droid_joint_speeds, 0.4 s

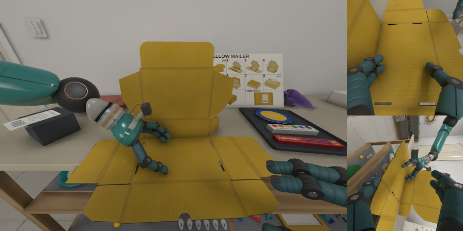R joints -16 54 -14 129 114 -31 -82, 279 -145 873, 41 88 -24, 9 23 97, 110, tips 0 -64 145, 12 63 147, -12 63 147. L joints 69 54 -82 100 105 -30 39, 438 27 822, 5 -71 -70, -100 0 -7, 90, tips 0 54 145, 12 -53 147, -12 -53 147. Torso joints 478. Base. Head 0 28. Camera 198 0 1060, 88 0 -47, 0 -100 0

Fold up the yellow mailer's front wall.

[0.18, -0.32, -0.70, -0.08, -0.90, 0.76, 0.58, 0.13, 0.000, 0.000, 0.000, 0.000, 0.000, 0.000, 0.000, 0.000, 0.000, -0.01, -0.01, 0.00, -0.01, 0.01, 0.00, -0.01, 0.29, 0.000, 0.000, 0.000, 0.000, 0.000, 0.000, 0.000, 0.000, 0.000, 0.002, 0.000, 0.000, 0.000, 0.00, 0.00]
